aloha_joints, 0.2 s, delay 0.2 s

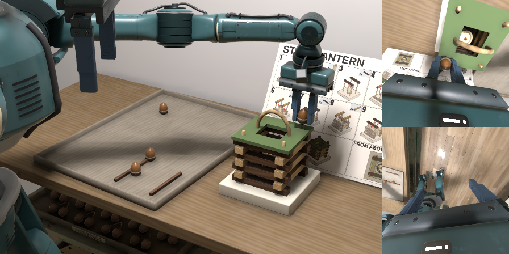R joints 158 55 -114 102 -45 115 -130, 312 -279 507, 0 0 -100, 0 -100 0, 110. L joints 84 21 -72 34 74 -94 -106, 641 283 179, -1 1 -100, -89 46 1, 25. Torso joints 443. Base. Camera 500 -1050 799, -8 89 -44, 100 8 -1
[1.465, 0.365, -1.265, 0.590, 1.288, -1.646, -1.848, 0.23, 2.764, 0.957, -1.983, 1.786, -0.787, 2.007, -2.277, 1.00, 0.443, 0.000, 0.000, 0.000]

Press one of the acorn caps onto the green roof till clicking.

[1.449, 0.363, -1.264, 0.582, 1.283, -1.629, -1.853, 0.00, 2.764, 0.956, -1.983, 1.785, -0.787, 2.006, -2.277, 1.00, 0.443, 0.000, 0.000, 0.000]
